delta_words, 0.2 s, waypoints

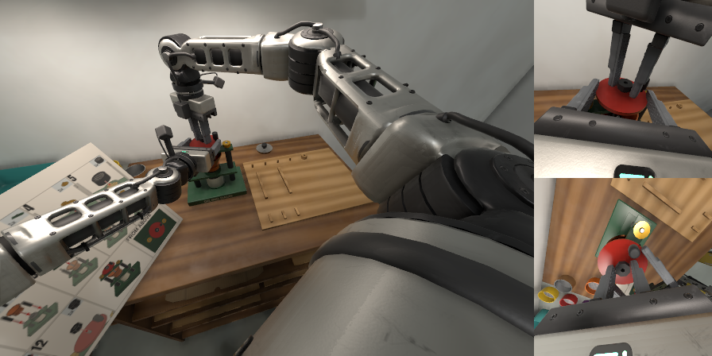R -189 287 470, 0 100 0, 85 0 -53, 28. L -189 303 464, 10 16 98, 100 0 -10, 81. Base. Head -44 44. Camera 501, 0 69 72, 100 0 0

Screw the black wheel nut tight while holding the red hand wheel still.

R down 1 away 1 ccw 25 L down 5 tipnear 1 close 20 B500500500
